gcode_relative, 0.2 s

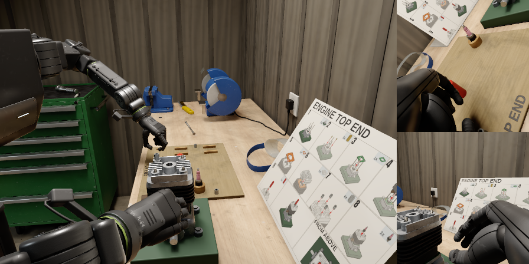R 481 -98 175, -18 76 -63, 79 49 36, 11, tips 13 27 105, 18 51 105, 3 51 105, -10 52 102, -23 53 92. L 314 360 69, 0 -1 -100, -97 23 0, 12, tips 14 -22 91, 14 -57 92, 5 -36 62, -9 -34 55, -18 -33 50. Base. Camera 625 -479 462, -18 92 -35, 98 18 -4

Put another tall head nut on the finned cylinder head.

T2 G91 G1 X-3.3 Y7.4 Z-4.2 A0.4 B-0.3 C1.8 S12.0
